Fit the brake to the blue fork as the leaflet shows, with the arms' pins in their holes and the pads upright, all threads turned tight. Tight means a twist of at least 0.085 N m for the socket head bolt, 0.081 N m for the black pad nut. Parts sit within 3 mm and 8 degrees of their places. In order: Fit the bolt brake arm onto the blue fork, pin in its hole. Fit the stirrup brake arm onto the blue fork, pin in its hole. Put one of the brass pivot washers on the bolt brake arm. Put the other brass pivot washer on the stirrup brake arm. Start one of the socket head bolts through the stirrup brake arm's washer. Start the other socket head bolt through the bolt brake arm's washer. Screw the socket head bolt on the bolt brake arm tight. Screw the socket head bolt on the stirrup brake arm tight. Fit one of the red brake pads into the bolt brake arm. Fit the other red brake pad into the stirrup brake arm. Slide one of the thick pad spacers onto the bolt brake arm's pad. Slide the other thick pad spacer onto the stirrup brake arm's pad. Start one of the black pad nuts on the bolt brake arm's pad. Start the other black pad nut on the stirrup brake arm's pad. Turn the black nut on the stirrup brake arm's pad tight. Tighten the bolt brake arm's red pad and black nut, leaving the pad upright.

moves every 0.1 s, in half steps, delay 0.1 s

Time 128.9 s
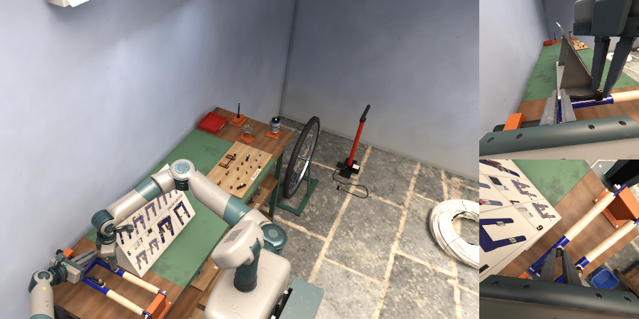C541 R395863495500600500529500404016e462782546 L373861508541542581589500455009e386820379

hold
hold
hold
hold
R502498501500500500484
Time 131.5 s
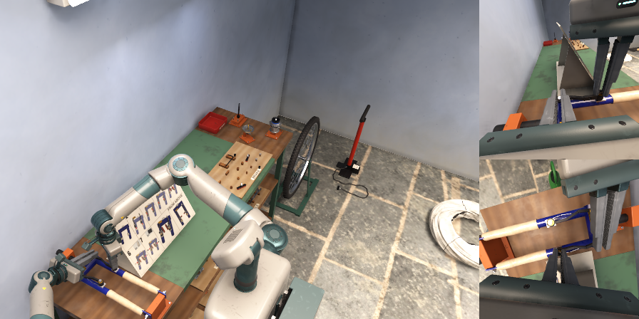C541 R395863495500600499444500583008e462772543 L373861508541542581589500455009e386820379

R504500499500640500500
R504500499500640500500
R504500499501642498500e492476479
R504500499501642498500
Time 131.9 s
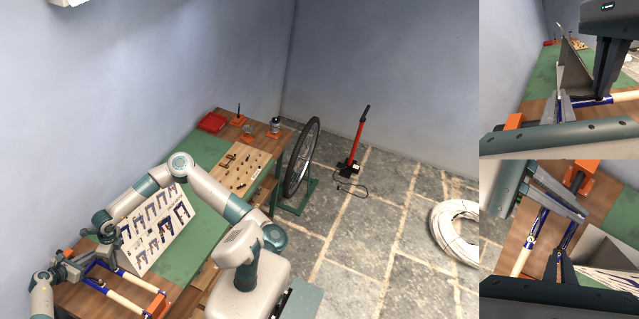C541 R395863495499600500524500597008e462768542 L373861508541542581589500455009e386820379

R504500499501642498500
R504500499500640500500
R504500499500640500500
R504500499500640500500e492472472
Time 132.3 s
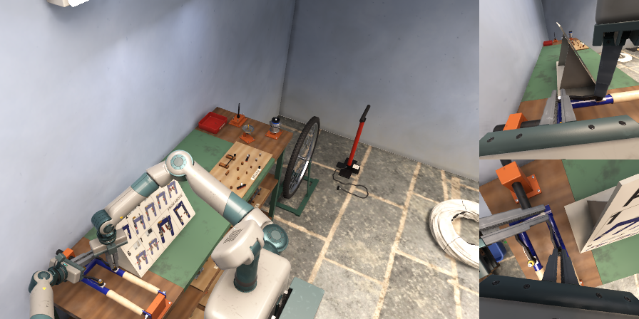C541 R395863495500600500589500546008e461763539 L373861508541542581589500455009e386820379

R504500499500642500500
R502500499500642500500
R502500499500616500500
R502500499500570500500
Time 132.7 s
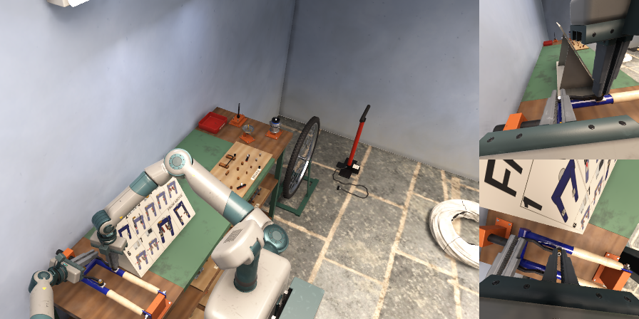C541 R395863495499600500593501464008e461756534 L373861508541542581589500455009e386820379

hold
hold
hold
hold
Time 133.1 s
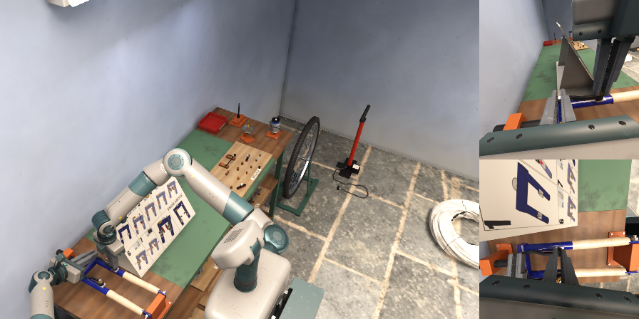C541 R395863495500600500578501437008e461754532 L373861508541542581589500455009e386820379

R502500499500500500510
R502500499500500500508
hold
hold
